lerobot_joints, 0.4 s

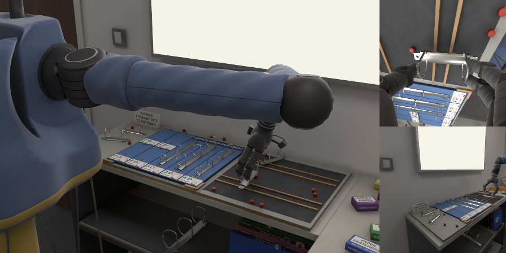R joints 104 84 -113 120 -66 9 -58, 568 -480 885, 8 32 -94, -99 -5 -11, 79, tips 0 -51 177, 15 50 178, -15 51 178. Torso joints 684. Base. Camera -735 -1113 1599, 77 52 -36, 56 -83 -1
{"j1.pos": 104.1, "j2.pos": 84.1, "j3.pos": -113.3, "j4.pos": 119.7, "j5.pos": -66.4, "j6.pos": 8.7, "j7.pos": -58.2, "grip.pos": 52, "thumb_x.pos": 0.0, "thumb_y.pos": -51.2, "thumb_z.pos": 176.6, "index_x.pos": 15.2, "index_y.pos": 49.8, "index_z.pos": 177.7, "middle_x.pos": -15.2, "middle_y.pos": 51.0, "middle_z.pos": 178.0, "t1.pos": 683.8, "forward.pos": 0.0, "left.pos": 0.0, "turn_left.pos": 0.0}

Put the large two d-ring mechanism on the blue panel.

{"j1.pos": 107.1, "j2.pos": 82.2, "j3.pos": -110.4, "j4.pos": 123.4, "j5.pos": -70.2, "j6.pos": 10.2, "j7.pos": -51.3, "grip.pos": 42, "thumb_x.pos": 0.0, "thumb_y.pos": -44.6, "thumb_z.pos": 176.3, "index_x.pos": 15.2, "index_y.pos": 43.5, "index_z.pos": 177.5, "middle_x.pos": -15.2, "middle_y.pos": 45.7, "middle_z.pos": 177.6, "t1.pos": 684.2, "forward.pos": 0.0, "left.pos": 0.0, "turn_left.pos": 0.0}
